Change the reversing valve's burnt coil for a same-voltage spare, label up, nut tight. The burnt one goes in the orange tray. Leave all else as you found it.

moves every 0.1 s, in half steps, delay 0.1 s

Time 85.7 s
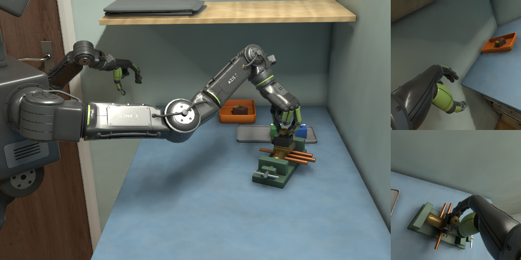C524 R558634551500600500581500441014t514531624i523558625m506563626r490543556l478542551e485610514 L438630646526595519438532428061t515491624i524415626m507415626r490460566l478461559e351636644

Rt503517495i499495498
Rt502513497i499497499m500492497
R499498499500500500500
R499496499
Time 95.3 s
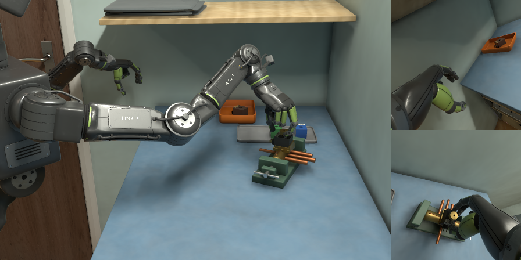C524 R554634550501600500578499437032t515525624i525576626m506569625r490540566l479539560e485613513 L438630646526595519438532429061t515491624i524415626m507415626r490460566l478461559e351636644

R537498467i499490498m501502500
R544498480
R522498507i500500501m500502501
R511496525i500502501
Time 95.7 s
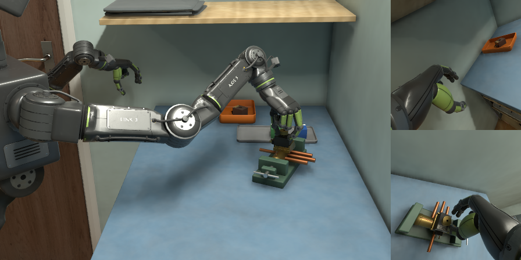C524 R558634545500600500578500437028t515525624i524567624m506568625r490540566l479539560e485611511 L438630646526595519438532428061t515491624i524415626m507415626r490460566l478461559e351636644

R514496528
R521496524t507503500
R526496514t509506500
R502498523t508509500
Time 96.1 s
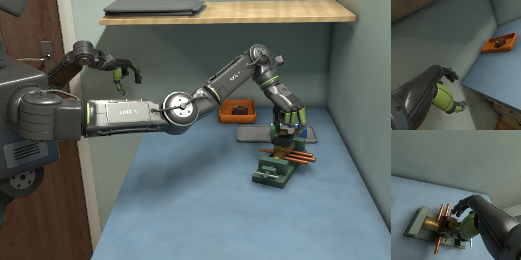C524 R561634550499600499578500438035t511518625i524568625m506569625r490540566l479539560e484605519 L437630646526595519438532428061t515491624i524415626m507415626r490460566l478461559e351636644

R465498542t504508500
R457496530t500502500
R471496494t497499500
R476500470t497497500m500496499e512530457
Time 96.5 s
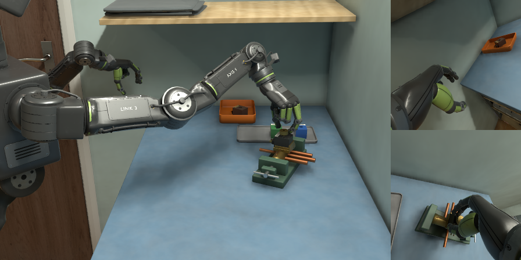C524 R558634557500600499578499437028t518527625i524569625m506573626r490540566l479539560e483606522 L438630646526595519438532429061t515491624i524415626m507415626r490460566l478461559e351636644

R474500465m499493498
R489498475t499499500m499490498
R512498489m499492498
R517496498i499496499m500497499
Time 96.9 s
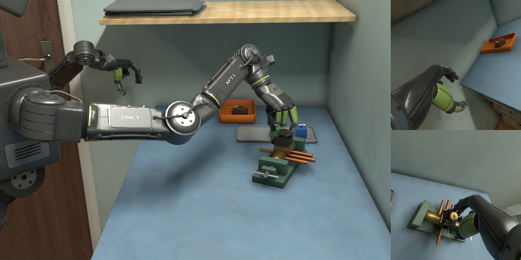C524 R555634551501600500578499437031t516525625i524572626m506569625r490540566l479539560e485611514 L438630646526595519438532429061t515491624i524415626m507415626r490460566l478461559e351636644

Rm500501500
Rm500503501
Ri500501500
hold
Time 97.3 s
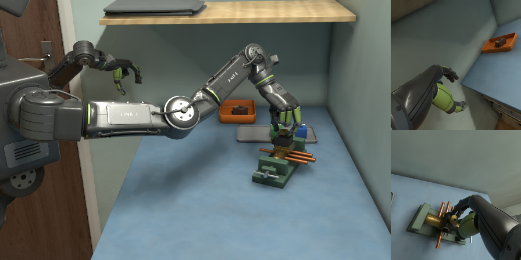C524 R558634551500600499578500437028t515525625i523568625m506568625r490540566l479539560e485609516 L438630646526595519438532428061t515491624i524415626m507415626r490460566l478461559e351636644

R499498499
R500498492
R502498469
R504498456
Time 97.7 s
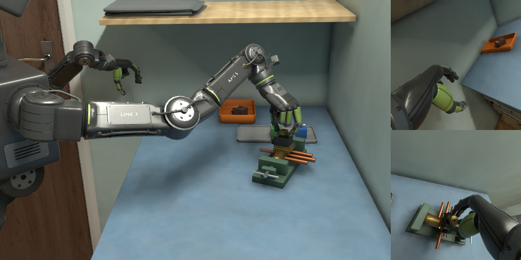C524 R558634550500600499578500437029t515525625i523569625m506569626r490540566l479539560e485609515 L438630646526595519438532429061t515491624i524415626m507415626r490460566l478461559e351636644

R504498480
R505498512
R510498526t502505499
R518496526t505505499
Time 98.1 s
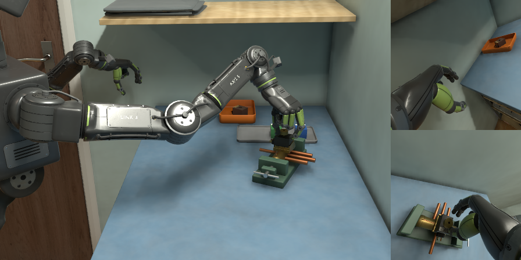C524 R559634546500600499578500437032t511521625i523569625m506569626r490540566l479539560e485610513 L438630646526595519438532429061t515491624i524415626m507415626r490460566l478461559e351636644

R526496517t506507499
R519496515t507510499
R486496532t504511499
R458496540t501504499
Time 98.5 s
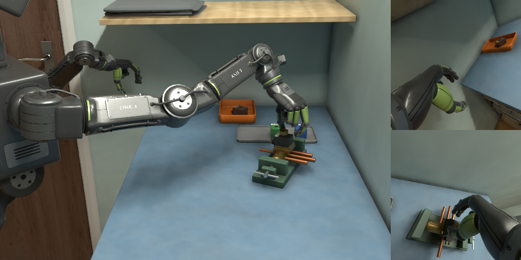C524 R563634552499600499578500437030t516524624i523569625m506569626r490540566l479539560e483602522 L438630647526595519438532428061t515491624i524415626m507415626r490460566l478461559e351636644

R461498514t498498500
R474498480
R475500466t498497501m499494498
R471500467m499491497
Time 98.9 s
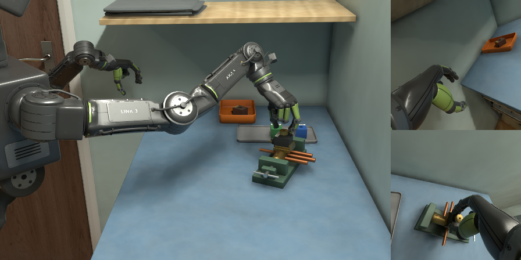C524 R557634555501600499578499438031t516527624i523569625m507576627r490540566l479539560e484608519 L438630646526595519438532428061t515491624i524415626m507415626r490460566l478461559e351636644

R467498473i500499500m499490497
R477498475i499494499
R516498470i499491499m500500501
R547498471i499492499m500502501
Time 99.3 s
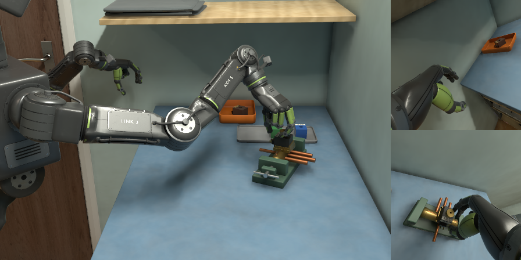C524 R552634548501600500578499437029t515525625i524573626m506566624r490540566l479539560e485615511 L438630646526595519438532429061t515491624i524415626m507415626r490460566l478461559e351636644

R536498492i500498500m500503501
R513498518i500501500
R511496527
R518496526t506501500
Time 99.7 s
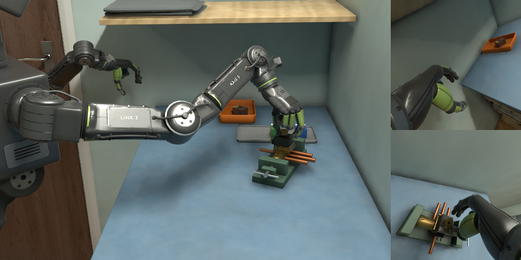C524 R559634546499600499578500437029t510524624i524567625m506569625r490540566l479539560e485610513 L438630646526595519438532429061t515491624i524415626m507415626r490460566l478461559e351636644

R526496520t509504500i500501500
R518496516t509508499
R486496532t505509499
R458496540t500503499
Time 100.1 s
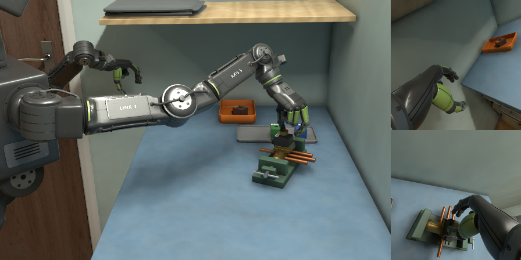C524 R563634552499600499578500437030t517523625i524569625m506569625r490540566l479539560e483602522 L438630647526595519438532428061t515491624i524415626m507415626r490460566l478461559e351636644

R461498514t498499500
R474498480t497498500
R475500466m500494499e512528454
R471500467m499491498
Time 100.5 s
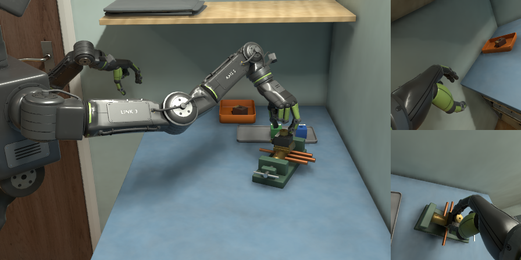C524 R557634555501600499578499438032t516525624i524569625m507576627r490540566l479539560e483608519 L438630646526595519438532428061t515491624i524415626m507415626r490460566l478461559e351636644

R467498473m499490497
R477498475i499494500m499493498
R516498470i498491499m500499500
R545498470i499492499m500502501
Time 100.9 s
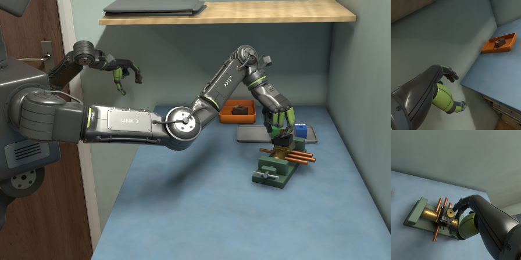C524 R552634548501600500578499437030t515525624i524574626m506566624r490540566l479539560e485614510 L438630646526595519438532429061t515491624i524415626m507415626r490460566l478461559e351636644

R536498492i500498499m500503501
R515498519i500501500
R511496527
R518496526t506502501
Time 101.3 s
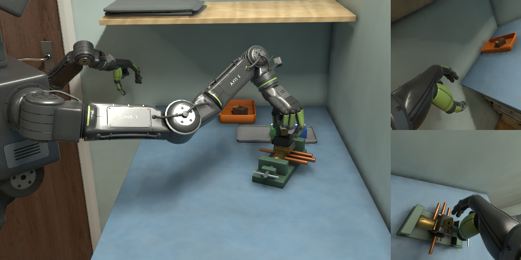C524 R559634546499600499578500437029t510523624i524567625m506568625r490540566l479539560e485609513 L438630646526595519438532429061t515491624i524415626m507415626r490460566l478461559e351636644

R525496518t508505500
R518496516t509508500i500501500
R484498530t505508499
R458498540t501503500
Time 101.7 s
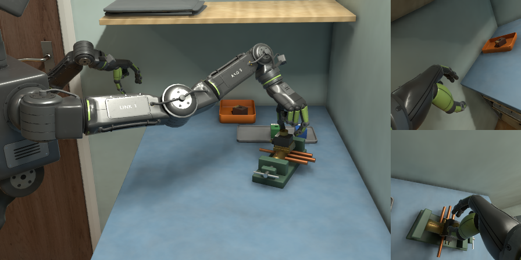C524 R563634552499600499578500437030t516523625i523568625m506568625r490540566l479539560e483602522 L438630647526595519438532428061t515491624i524415626m507415626r490460566l478461559e351636644

R461498514t498500500
R474496480t497498500
R476500465
R479498468m498491498
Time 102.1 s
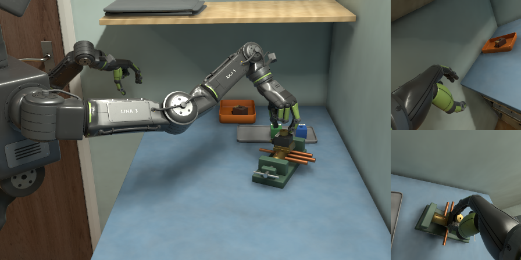C524 R557634555501600499578499438031t516526624i523569625m508576627r490540566l479539560e484608519 L438630647526595519438532428061t515491624i524415626m507415626r490460566l478461559e351636644

R500496482m499490497
R516496491i499496500m500493498
R513496499i500497500m500499500
Ri500499500m500502501
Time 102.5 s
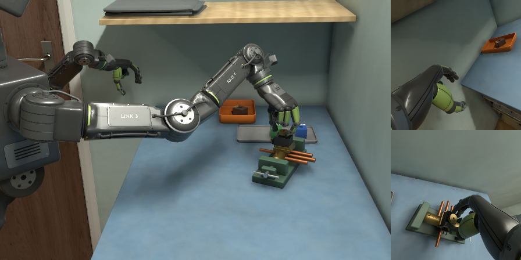C524 R557634551500600500578500437028t515525624i524570625m506567624r490540566l479539560e485609516 L438630646526595519438532429061t515491624i524415626m507415626r490460566l478461559e351636644

hold
hold
hold
R500500473
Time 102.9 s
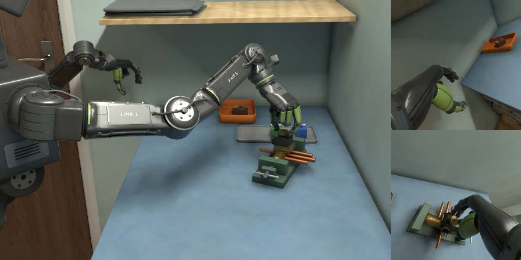C524 R558634551500600499578500437028t515525624i524568625m506568625r490540566l479539560e484609516 L438630646526595519438532429061t515491624i524415626m507415626r490460566l478461559e351636644

R504502453
R504502472
R505500506t500504500
R510496526
